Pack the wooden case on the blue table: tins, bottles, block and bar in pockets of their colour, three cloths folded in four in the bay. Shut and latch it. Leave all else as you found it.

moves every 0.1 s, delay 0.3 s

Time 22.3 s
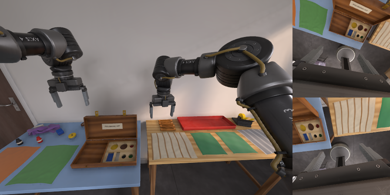C524 R520584372500600500599500515110e560507322 L411558356500600500599500515110e415498293 E491524

hold
E510504
E535514
E569528
E602541
E622549
E625550
E609544
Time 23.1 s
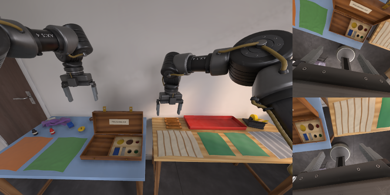C528 R542583367500600500600500499110e573506311 L432556368500600500600500499110e426496305 E500528

E577531
hold
hold
hold
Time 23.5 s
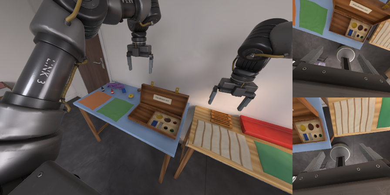C538 R596579335500600500590500457110e601502272 L498553384500600500590500457110e465493329 E526538

hold
hold
hold
hold
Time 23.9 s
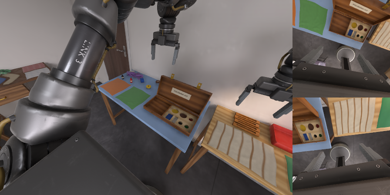C541 R610578320500600500583500444110e606501257 L520552383500600500583500444110e480492334 E534541

B501500502
B502500509
B504500518
B505500528
R498500502 L498501502 B507500536
B509500545
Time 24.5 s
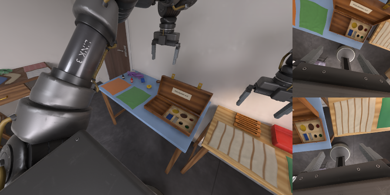C541 R611578320500600500583500444110e606501257 L520552383500600500583500444110e480492334 E534541

L498500501 B512501552
R499500501 B513501561
L498500501 B514501566
B515501571
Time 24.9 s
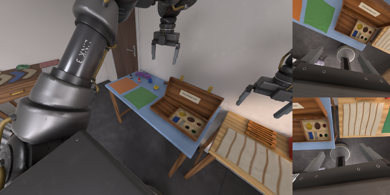C541 R610578320500600500583500444110e605501260 L520552383500600500583500444110e478492334 E534541

B517501577
B517501581
B518501585
B518502587
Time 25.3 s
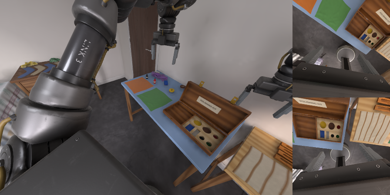C541 R610578321500600500583500444110e605501261 L520552383500600500583500444110e477492334 E534541

R499499501 B518502587
B518502586
B519502585
B518502584
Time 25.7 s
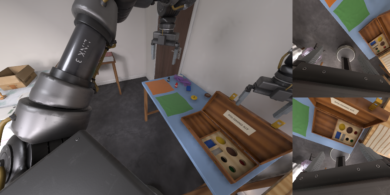C541 R610578321500600500583500444110e605501257 L520552383500600500583500444110e479492334 E534541

B517502581
B516501576
B516501571
B514501566
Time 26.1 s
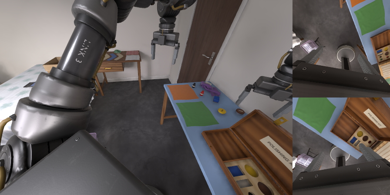C541 R610578321500600500583500444110e605501257 L520552383500600500583500444110e479492334 E534541

R500500498 B513501561
R500500498 B511501554
B510501546
L501499499 B508501538
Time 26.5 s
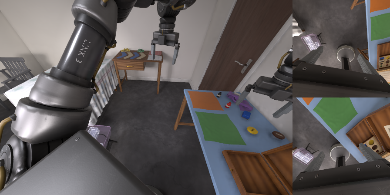C541 R610578321500600500583500444110e605501260 L520552383500600500583500444110e478492334 E534541

B506501528
R502500498 L502499498 B504501520
B502501510
L502500498
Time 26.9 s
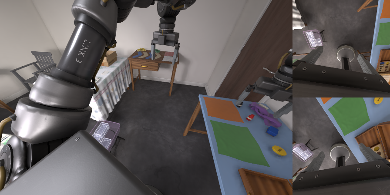C541 R610578320500600500583500444110e605501258 L520552383500600500583500444110e479492333 E534541

R501500498
hold
hold
hold
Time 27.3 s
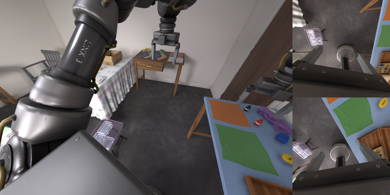C541 R611578320500600500583500444110e606501257 L520552383500600500583500444110e480492333 E534541

B501500500
B505500500
B512500501
B521500502
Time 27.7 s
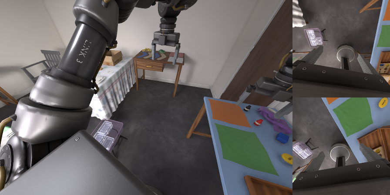C541 R611578320500600500583500444110e606501257 L520552383500600500583500444110e480492334 E534541

B531500501
B539500500
B546500500
B552500502
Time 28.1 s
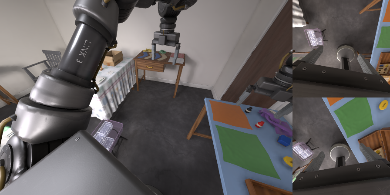C541 R611578320500600500583500444110e607501259 L520551383500600500583500444110e482492336 E534541

B558500504
B564500505
B568500506
B569500507
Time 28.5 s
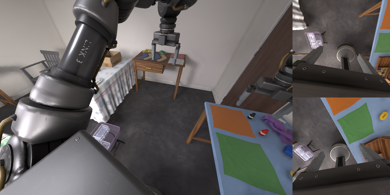C541 R611578320500600500583500444110e608501260 L520552383500600500583500444110e482492337 E534541

B572500508
B573500508
B571500508
B569500508
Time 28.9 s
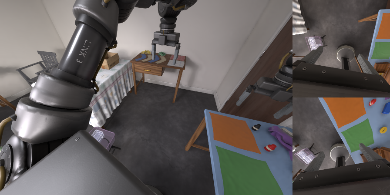C541 R611578320500600500583500444110e608501260 L520552383500600500583500444110e482492337 E534541

B567500508
B564500508
B558500508
B552500507
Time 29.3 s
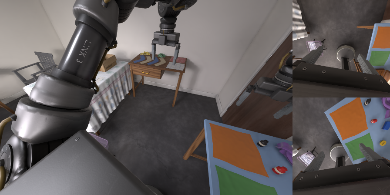C541 R611578320500600500583500444110e606501256 L520552383500600500583500444110e480492333 E534541

B546500506
B537500505
B529500504
B521500503
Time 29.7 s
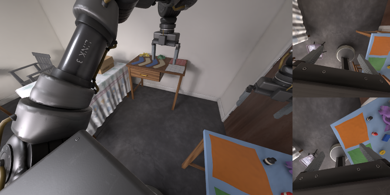C541 R611578320500600500583500444110e607501258 L520552383500600500583500444110e481492335 E534541

B512500502
B505500500
B501500494
B501500485
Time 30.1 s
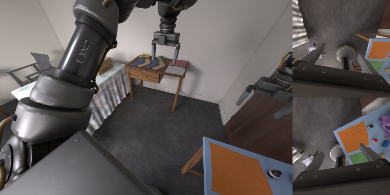C541 R611578320500600500583500444110e606501256 L520552383500600500583500444110e480492333 E534541

B503499475
R503501499 L503500500 B505499466
B506499457
L503501500 B506499449
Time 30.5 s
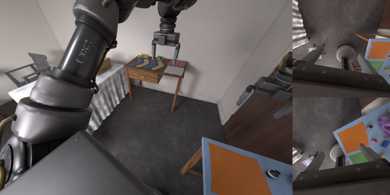C541 R611578320500600500583500444110e607501256 L520552383500600500583500444110e482492334 E534541

B507499441
L500499498 B508499434
R500499498 L501499498 B509499429
B509499424
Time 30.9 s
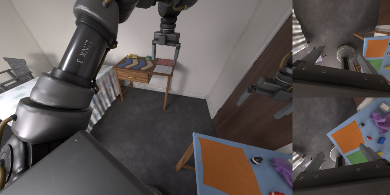C541 R611578320500600500583500444110e606501256 L521552383500600500583500444110e480492333 E534541

B510499420
B510499415
B511499415
B510499414
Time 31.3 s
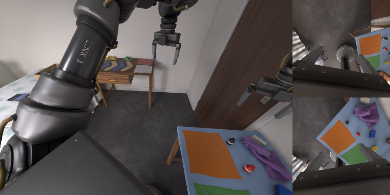C541 R611578320500600500583500444110e608501253 L521552383500600500583500444110e485492334 E534541

R500499499 L500499499 B511499413
B510499414
B511499416
B510499419
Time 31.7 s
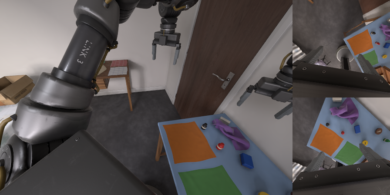C541 R611578320500600500583500444110e606501256 L521552383500600500583500444110e481492333 E534541

B509499423
R499500500 B508499429
L498499500 B508499434
L498499500 B508499441
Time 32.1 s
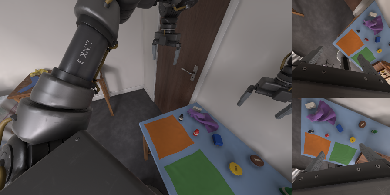C541 R611578320500600500583500444110e606501256 L521552383500600500583500444110e481492333 E534541

B506499449
R499500501 L499500500 B505499458
B504499466
L497499500 B503499474
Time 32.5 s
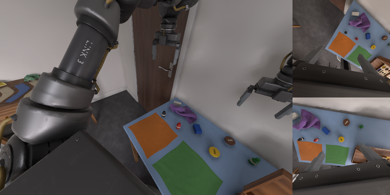C541 R611578320500600500583500444110e606501256 L521552383500600500583500444110e481492333 E534541

R498499500 B502499483
R498500501 L497500501
hold
L498500500
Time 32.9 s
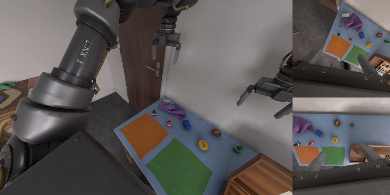C541 R611578320500600500583500444110e606501256 L521552383500600500583500444110e481492334 E534541

R499499500
hold
hold
hold
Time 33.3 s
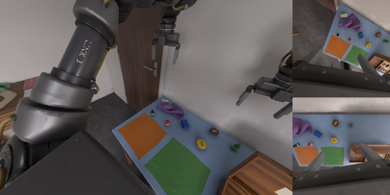C541 R611578320500600500583500444110e606501256 L520552383500600500583500444110e480492333 E534541

hold
hold
B500500500 E498501
E481506
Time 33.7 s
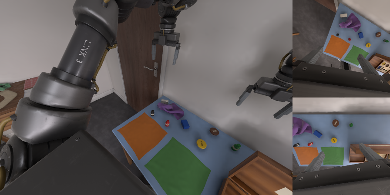C541 R611578320500600500583500444110e606501257 L520552383500600500583500444110e480492334 E534541

E452514
E418524
E394531
E389533
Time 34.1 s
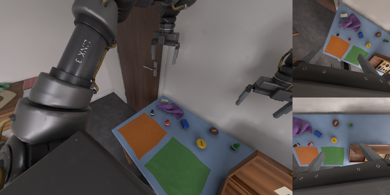C542 R608578324500600500584500446110e605501260 L515552383500600500584500446110e477492333 E533542

E406529
E438519
hold
hold
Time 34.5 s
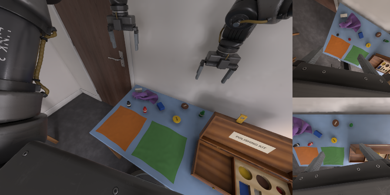C549 R562576361500600500599500484110e585499302 L454549379500600500599500484110e438489318 E509549

hold
hold
hold
hold
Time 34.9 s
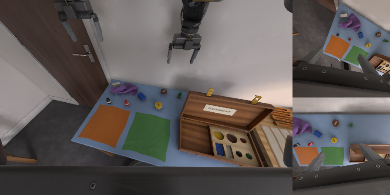C552 R541575370500600500600500500110e573498315 L431549371500600500600500500110e426489308 E500552

R497505498500499500500
R493512496500498500496
R489520494500497500500
R486525493500497500495
R485530492500496500496
R484533491500496500495
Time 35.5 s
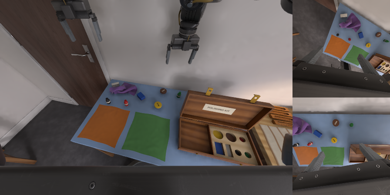C552 R539578370500600500600500502107e573500317 L431549371500600500600500500110e425489308 E500552

R484534491500496500497
R484534491500496501496
R485534491500495501500
R486535491500495500496e500524512
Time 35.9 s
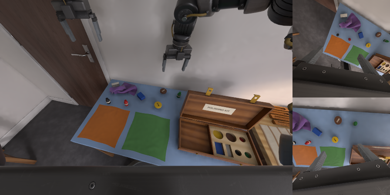C552 R534588367501600500600499506100e574504319 L431549371500600500600500500110e425489308 E500552

R487535492500495500500
R489536493500496500497
R489535494500496500500
R490535493500496500497
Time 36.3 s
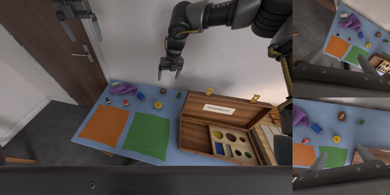C552 R528603363500600500599500513092e573515325 L431549371500600500600500500110e425489308 E500552

R492535493500495500500
R493536493500495501496
R493536494
R494536494
